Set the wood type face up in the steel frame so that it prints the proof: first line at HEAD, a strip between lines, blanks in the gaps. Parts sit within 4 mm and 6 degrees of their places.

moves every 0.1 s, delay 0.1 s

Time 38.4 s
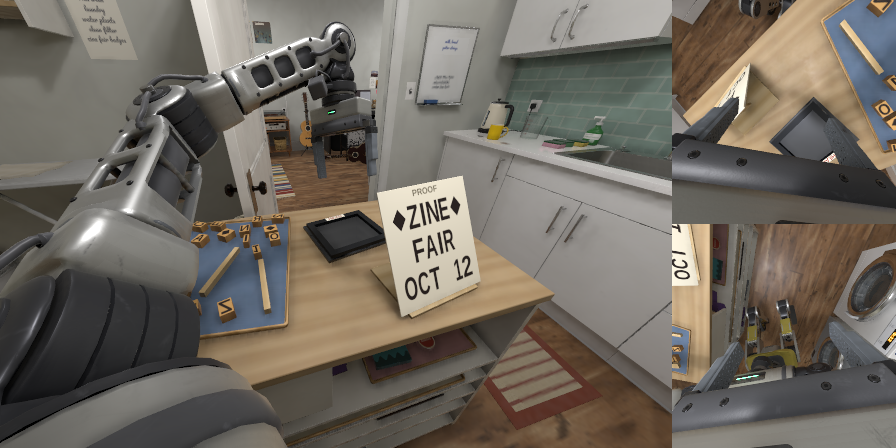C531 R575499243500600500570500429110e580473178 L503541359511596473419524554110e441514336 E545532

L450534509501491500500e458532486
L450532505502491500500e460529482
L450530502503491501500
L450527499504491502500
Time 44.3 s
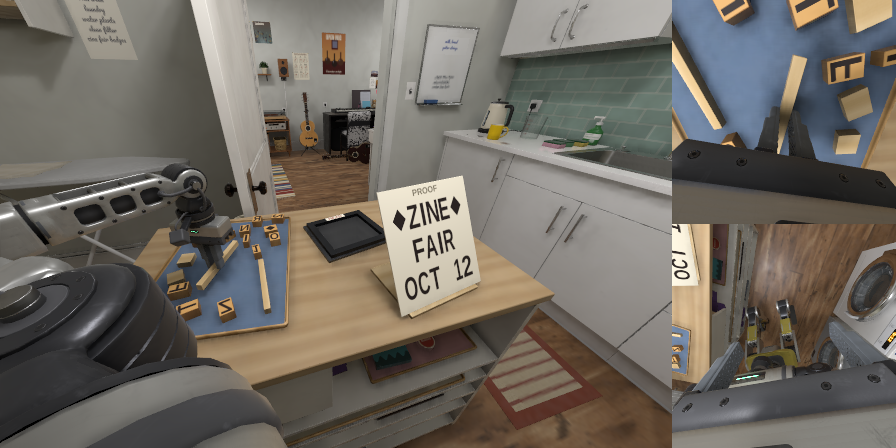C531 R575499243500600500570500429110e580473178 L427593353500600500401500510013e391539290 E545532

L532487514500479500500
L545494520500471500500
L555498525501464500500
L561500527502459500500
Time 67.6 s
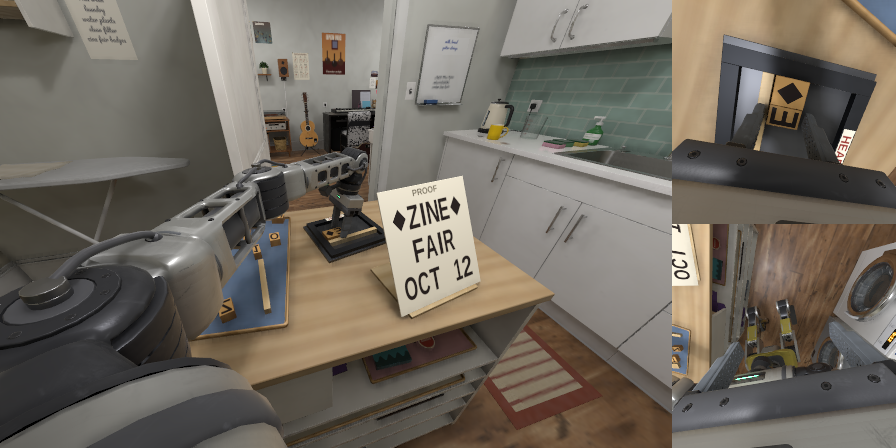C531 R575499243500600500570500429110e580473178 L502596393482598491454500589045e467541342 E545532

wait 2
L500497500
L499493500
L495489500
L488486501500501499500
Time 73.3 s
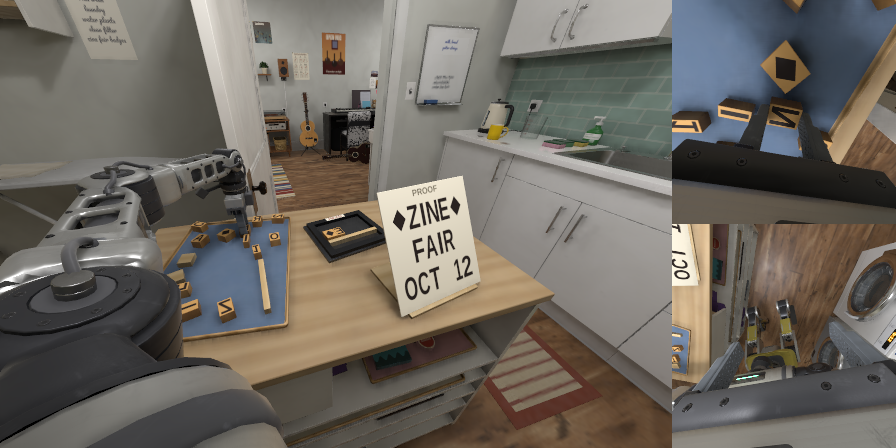C531 R575499243500600500570500429110e580473178 L428598399500600500476500597039e419538328 E545532

L500500500500500500494
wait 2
L500495500
L500490500
L501485500
L503481500500499500500
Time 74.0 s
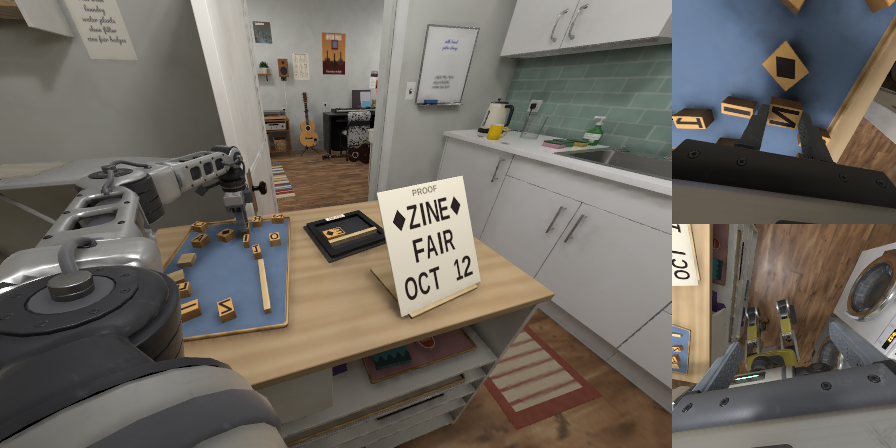C531 R575499243500600500570500429110e580473178 L428595399500600500476500597039e418537328 E545532

L513480500
L527483499500498500500
L546489499500496500500
L561495499499495500500
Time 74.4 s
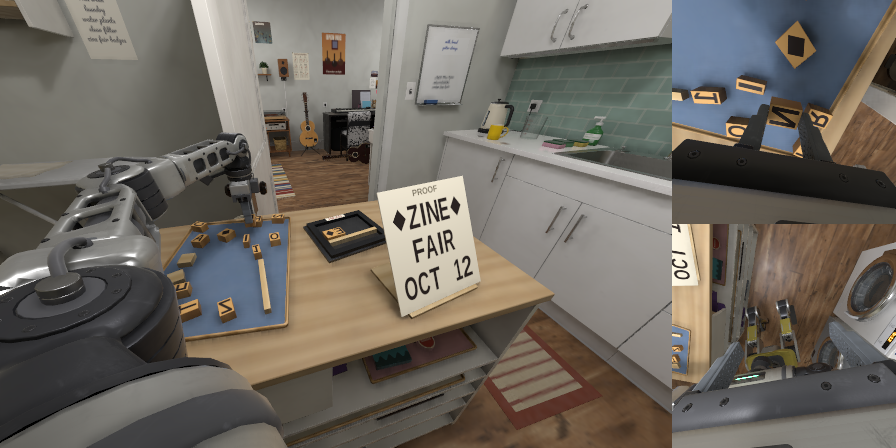C531 R575499243500600500570500429110e580473178 L436587399500600501473500596039e419537328 E545532

L568498498499494500500e524500516
L571500498500494500500e528499516
L572501498500494500500
L572502498500494500500
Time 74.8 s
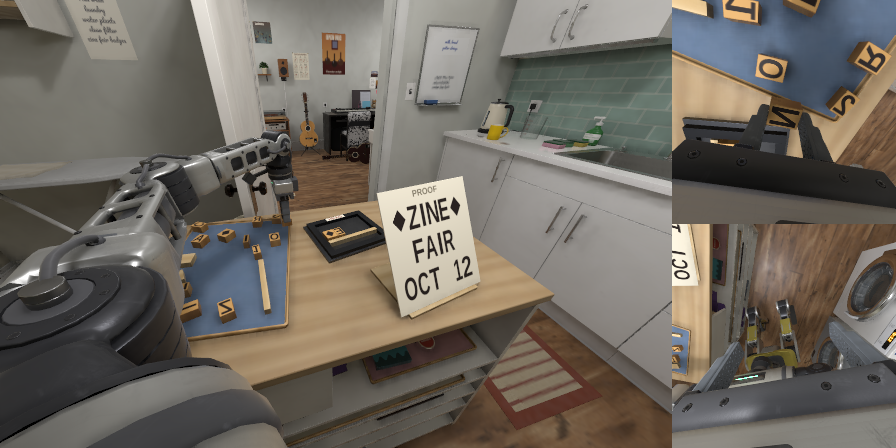C531 R575499243500600500570500429110e580473178 L466587398500600500465500594039e429537335 E545532

L571503498500494500500
L570504498500494499500
L563505498500495499500
L553505499501496500500
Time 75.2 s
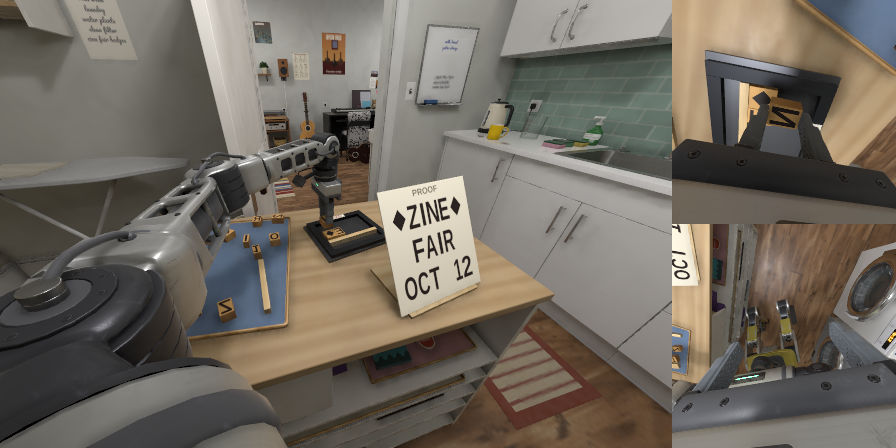C531 R575499243500600500570500429110e580473178 L497588397500600499457501590039e449538341 E545532

L535504499501497500500
L518502500
L506501500
hold
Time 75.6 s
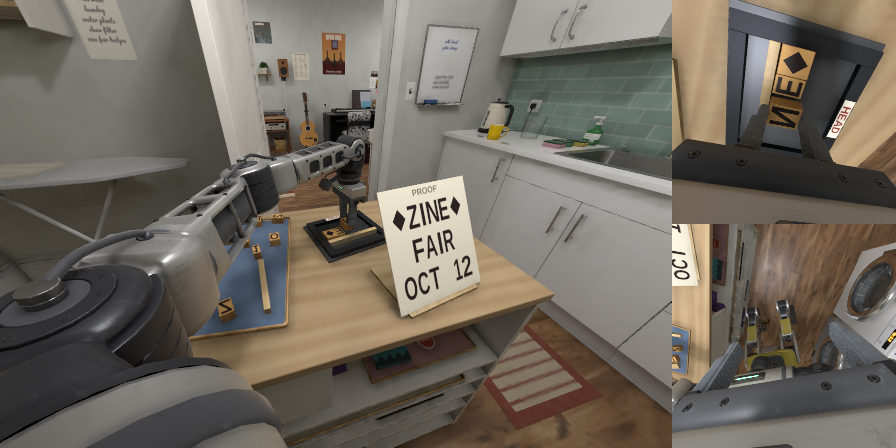C531 R575499243500600500570500429110e580473178 L510589397500600500453500588039e463539342 E545532

hold
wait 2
L499501500
L499502500
L500504500
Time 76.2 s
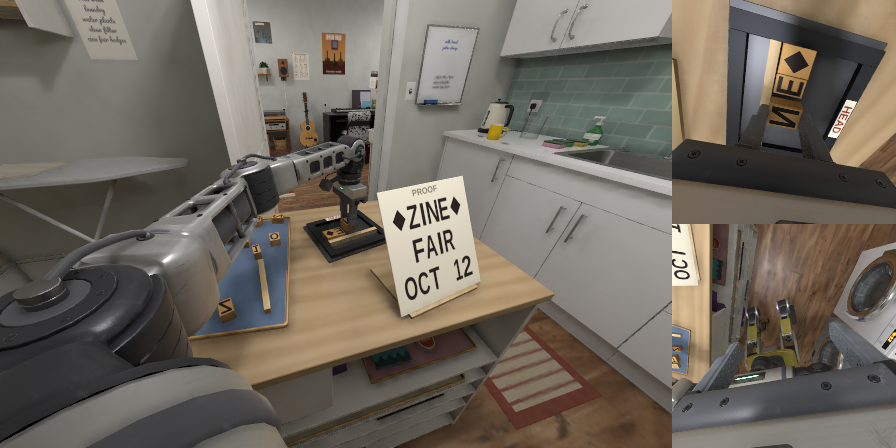C531 R575499243500600500570500429110e580473178 L509590397500600500454500589039e463539342 E545532

L500505500
L500506500
L500506500
L500505500
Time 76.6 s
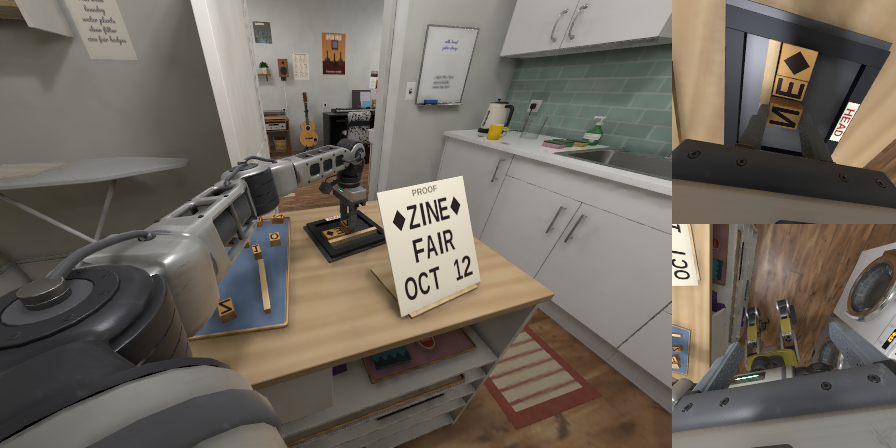C531 R575499243500600500570500429110e580473178 L509592397500600500454500589039e462540342 E545532

L500505500
L500506500
L499506500
L498505499
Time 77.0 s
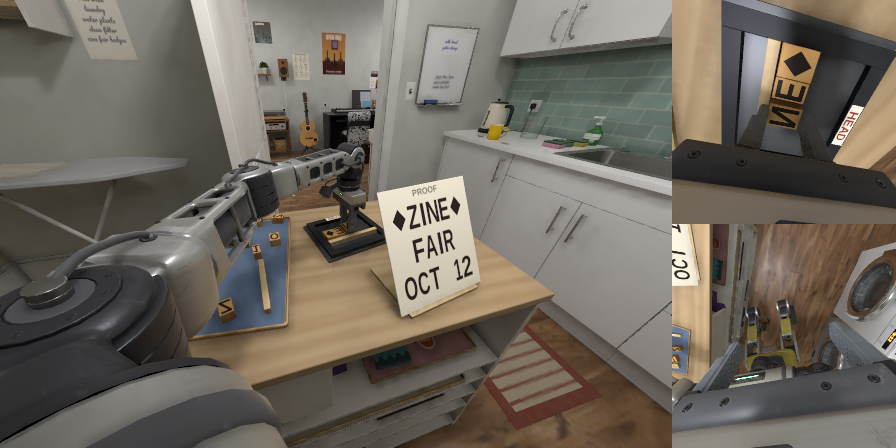C531 R575499243500600500570500429110e580473178 L509594397500600500454500589039e462541342 E545532

L498505499
L499504500
L500503500
hold
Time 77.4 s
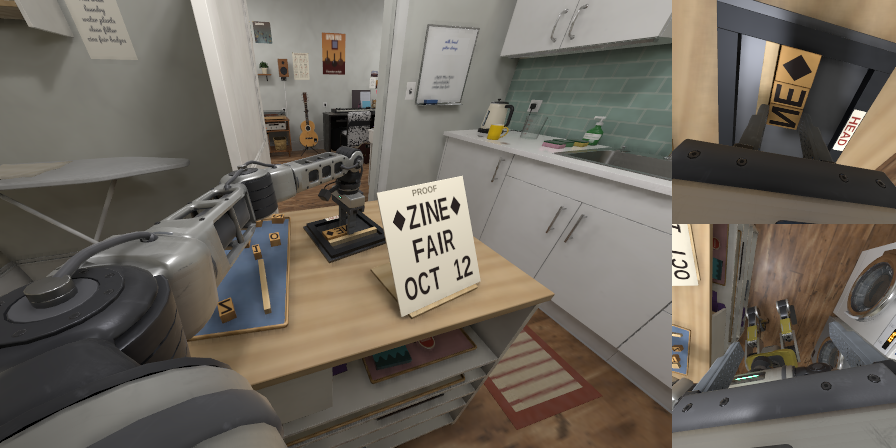C531 R575499243500600500570500429110e580473178 L509596397500600500454500589039e462542342 E545532

hold
hold
L500501500500500500510
L500501500500500500506
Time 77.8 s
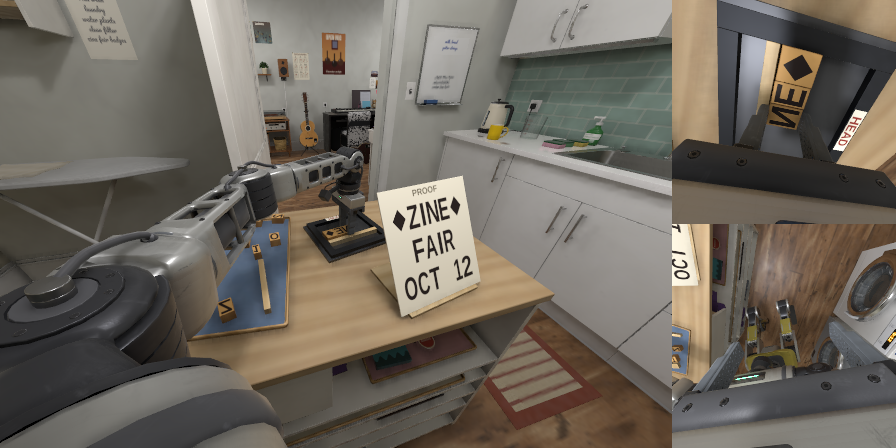C531 R575499243500600500570500429110e580473178 L509597397500600500454500589040e462542342 E545532

hold
hold
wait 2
L500496500
L499493500
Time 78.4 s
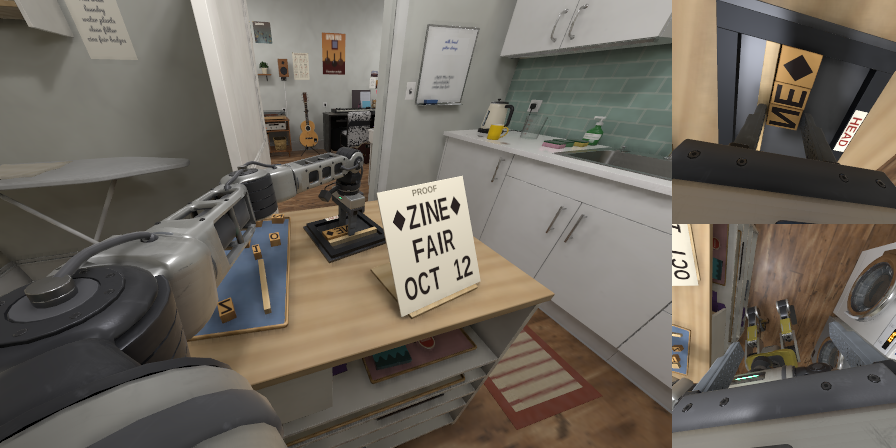C531 R575499243500600500570500429110e580473178 L509597396500600500454500589045e462542342 E545532

L498489500
L496486498500502500500
L489486493500505500500
L480488488500509500500
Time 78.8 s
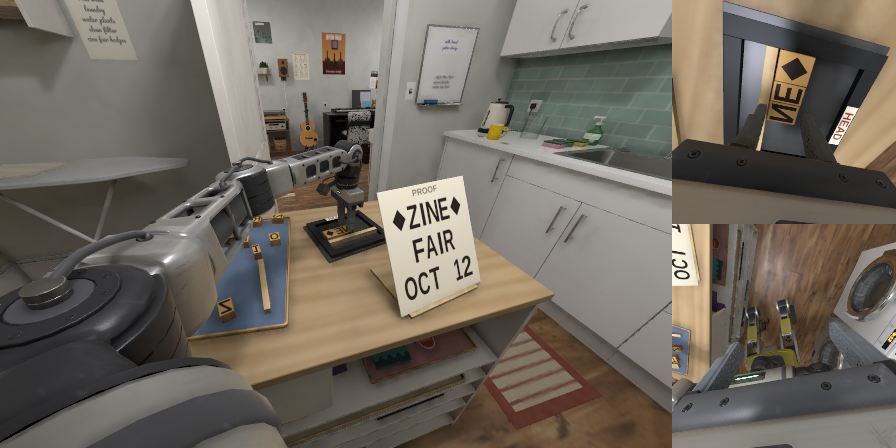C531 R575499243500600500570500429110e580473178 L507592396500600500456500590045e460540342 E545532

L467491481499514500500
L456496474499519500500
L447499470500523500500
L443500466499526500500
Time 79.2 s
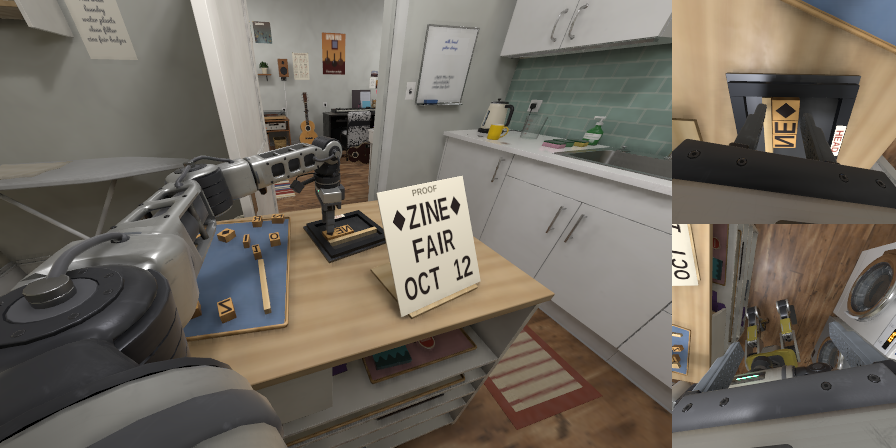C531 R575499243500600500570500429110e580473178 L492589387500600501478499597045e442539339 E545532

L440500465499527500500
L439500464499527500500
L439500464499526500500
L439500464499526500500e452489451
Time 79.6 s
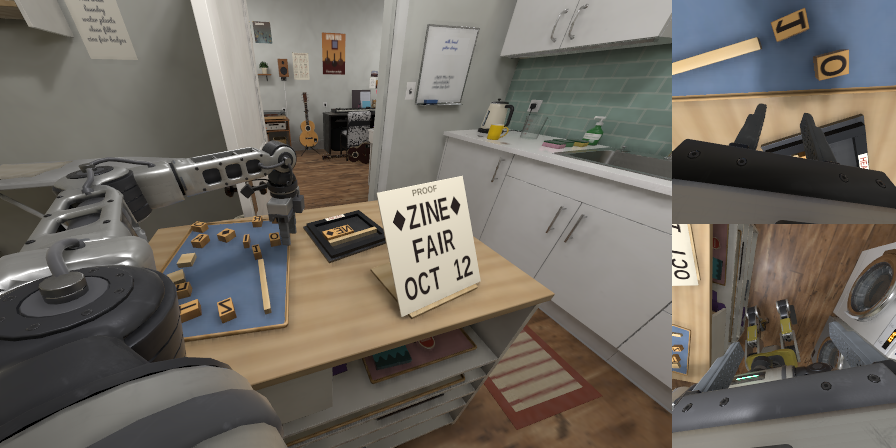C531 R575499243500600500570500429110e580473178 L466588372500600501517499599045e415536325 E545532

L439501464499527500500e459493448
L440501464499527500500
L440500465500527500500
L439500465500527501500
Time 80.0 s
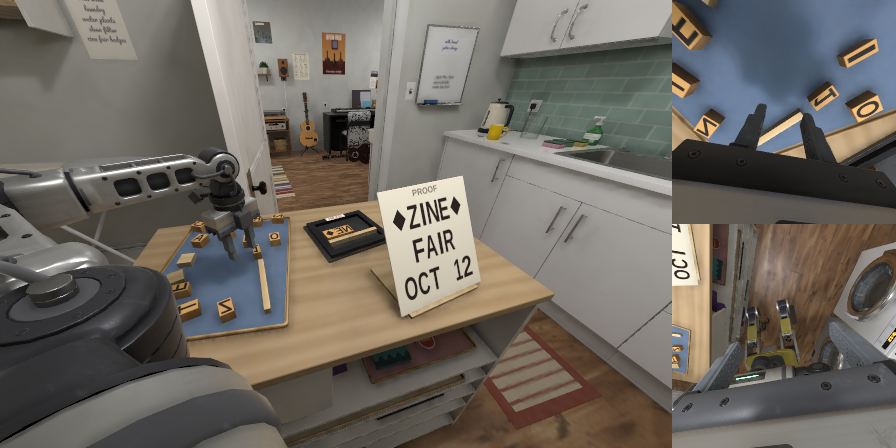C531 R575499243500600500570500429110e580473178 L440588356501600500554499584045e397532302 E545532

L440501465499527501500e483496441
L441502465499526500500e489499443
L446504468499524500500e494501450
L452505472500521500500e498500458
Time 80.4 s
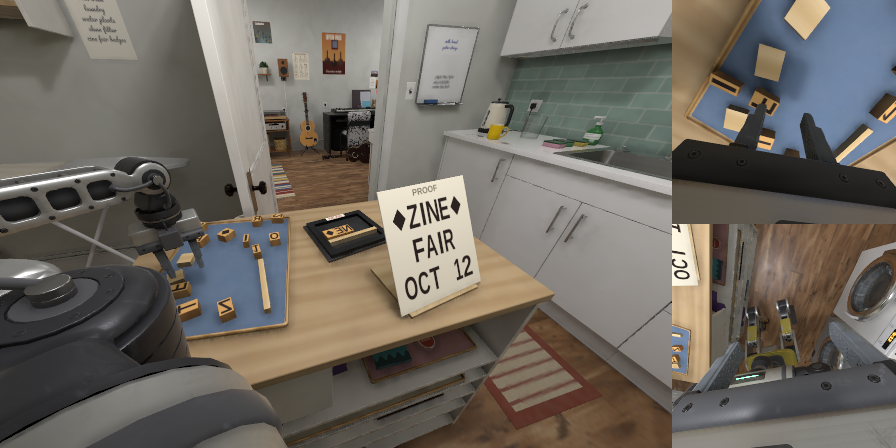C531 R575499243500600500570500429110e580473178 L414589341500600500582500557045e389529277 E545532

L463506479500517500500e500501470
L474505485500512501500e501501482
L485504492500507501500e501501491
L493503496e500502495
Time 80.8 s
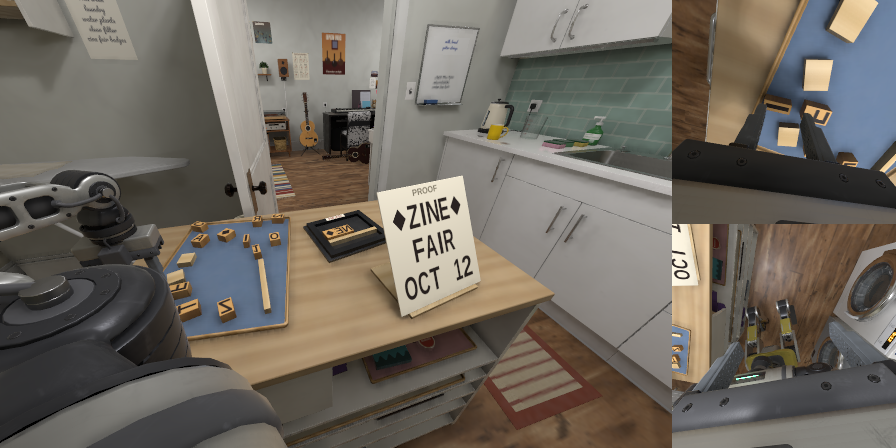C531 R575499243500600500570500429110e580473178 L399591333500600500593500537045e388530262 E545532

L497501499500501500500
hold
hold
L501500500
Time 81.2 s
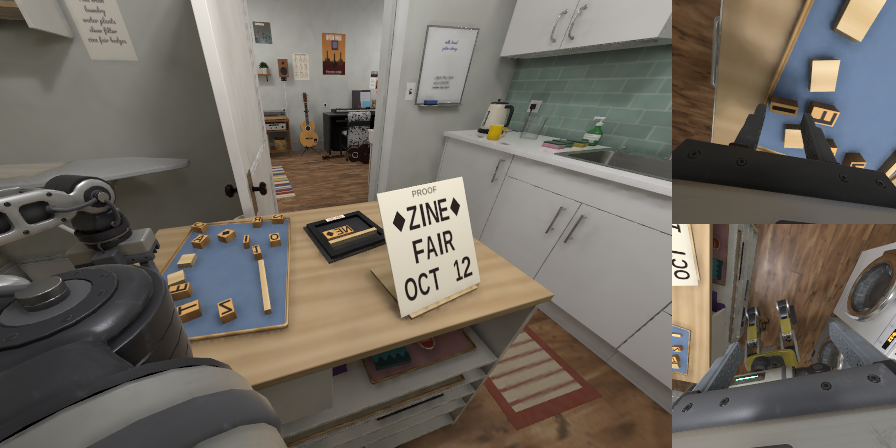C531 R575500243500600500570500429110e580473177 L398592333500600500593500536045e388531261 E545532

L501501500500500500507
L500503501
L499507501500499500500
L499510501
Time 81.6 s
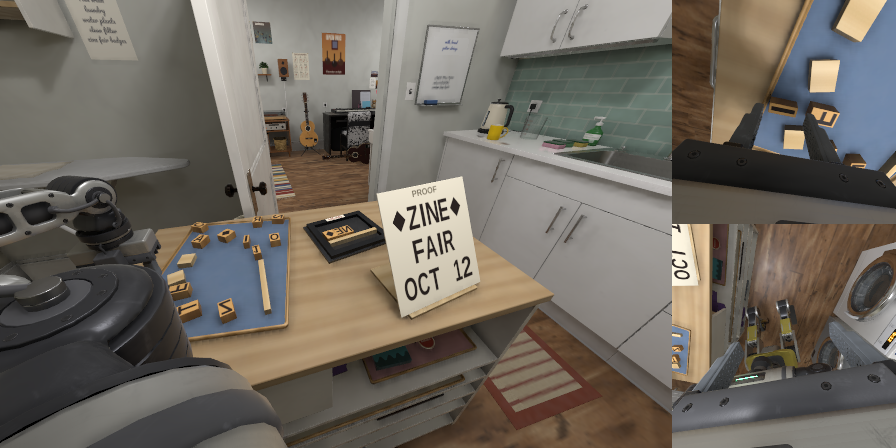C531 R575500243500600500570500429110e580473177 L398593333500600500593500536052e388531261 E545532

L499512501
L500510500
L500507500
hold
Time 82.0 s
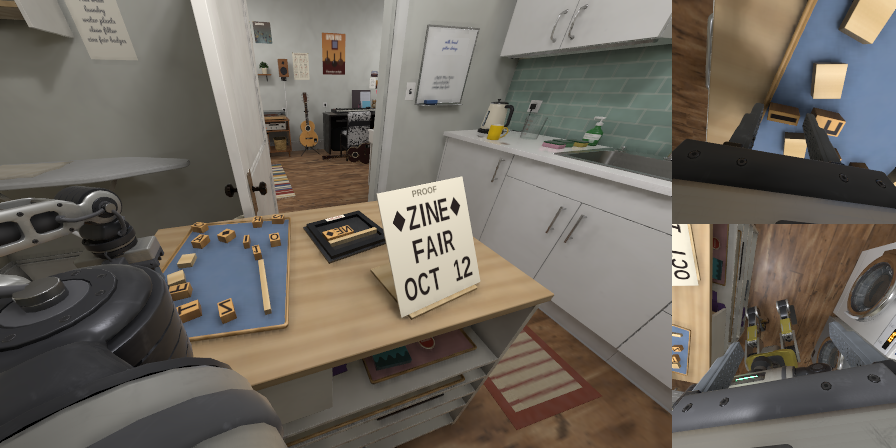C531 R575500243500600500570500429110e580473177 L398598333500600500593500536052e388532262 E545532

hold
hold
L500500500500500500481
hold
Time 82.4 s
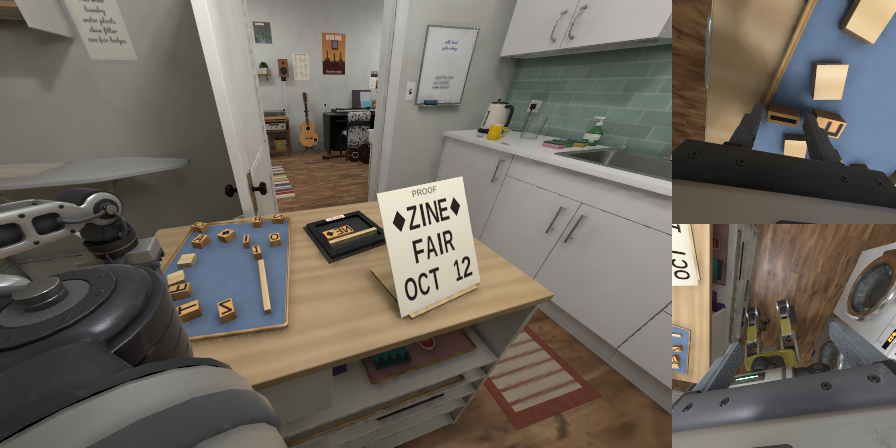C531 R575500243500600500570500429110e580473177 L398598333500600500593500536051e388532262 E545532

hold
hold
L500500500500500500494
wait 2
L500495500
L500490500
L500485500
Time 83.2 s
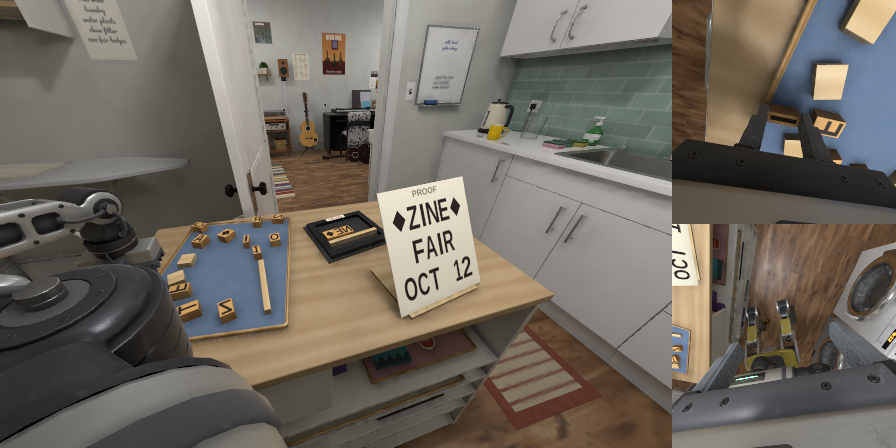C531 R575500243500600500570500429110e580473177 L398597333500600500593500536039e388532262 E545532

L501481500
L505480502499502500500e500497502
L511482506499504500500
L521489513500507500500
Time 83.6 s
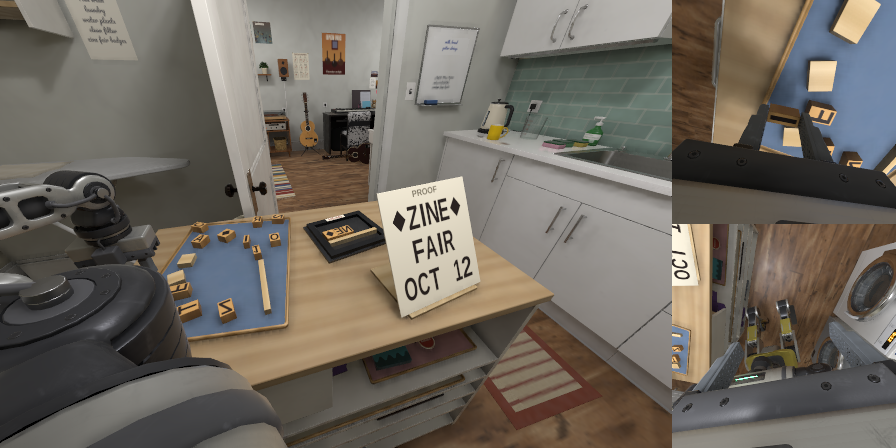C531 R575499243500600500570500429110e580473178 L399590333500600500593500535040e388529262 E545532

L530495518500511500500
L542498525500515500500e501501537
L552499530500518500500e503503545
L557500533500521500500e508505554
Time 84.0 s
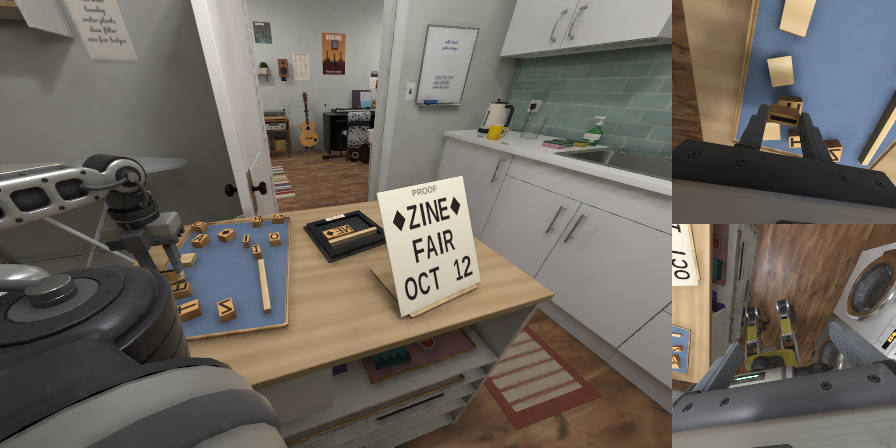C531 R575499243500600500570500429110e580473178 L412586341500600500598500520039e388528273 E545532

L560501534500522500500e513505557
L561501536501522499500e520505559
L561500536501522499500e527509560
L562500535500522500500
